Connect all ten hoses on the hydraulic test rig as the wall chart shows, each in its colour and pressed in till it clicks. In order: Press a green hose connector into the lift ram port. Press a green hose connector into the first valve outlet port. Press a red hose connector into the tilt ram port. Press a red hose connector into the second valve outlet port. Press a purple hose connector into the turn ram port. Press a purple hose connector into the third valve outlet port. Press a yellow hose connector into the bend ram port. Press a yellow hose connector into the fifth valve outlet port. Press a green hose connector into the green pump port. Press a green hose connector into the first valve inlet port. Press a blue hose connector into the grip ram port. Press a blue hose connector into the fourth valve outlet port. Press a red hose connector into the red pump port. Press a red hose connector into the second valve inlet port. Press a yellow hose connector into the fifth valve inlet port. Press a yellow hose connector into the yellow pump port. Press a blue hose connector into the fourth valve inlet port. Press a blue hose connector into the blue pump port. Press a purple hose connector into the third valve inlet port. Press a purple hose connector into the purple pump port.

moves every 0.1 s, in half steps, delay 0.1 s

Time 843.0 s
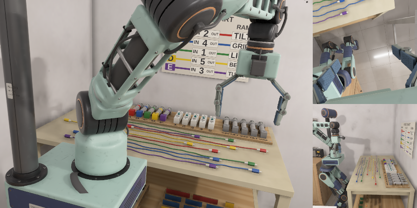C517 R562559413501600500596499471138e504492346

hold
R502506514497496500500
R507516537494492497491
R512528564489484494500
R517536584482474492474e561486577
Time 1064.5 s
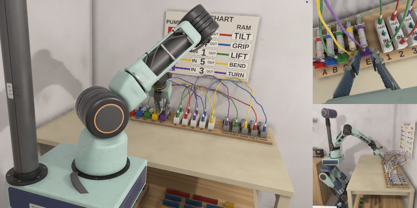C517 R513602552516581556596501471028e527502442

R482426438500500500521
R477426424e462426419
R473432414499500501525
R471438413
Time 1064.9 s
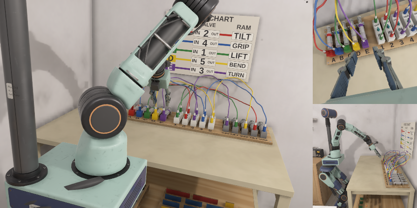C517 R509587538516581556596501471051e522488427

R473444416499500501515
R479462438
R488476460
R494488481
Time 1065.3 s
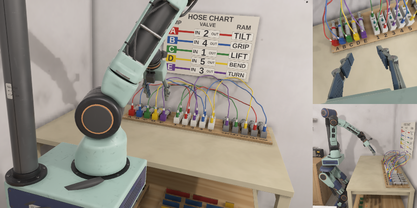C517 R504576522516581556596501471070e511477409

hold
hold
R500500500500500500500
hold
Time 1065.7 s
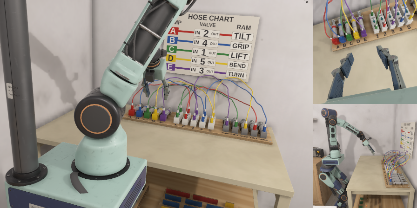C517 R503575520516581556596501471070e511476406

hold
hold
hold
hold
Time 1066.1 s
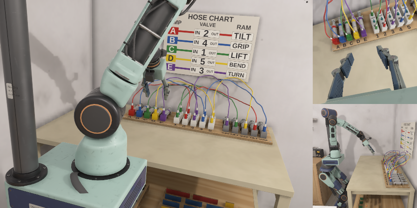C517 R503575520516581556596501471070e510476406

hold
hold
hold
hold
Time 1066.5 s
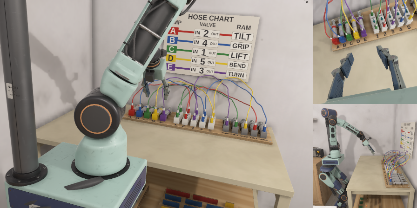C517 R503575520516581556596501471070e510476406

done
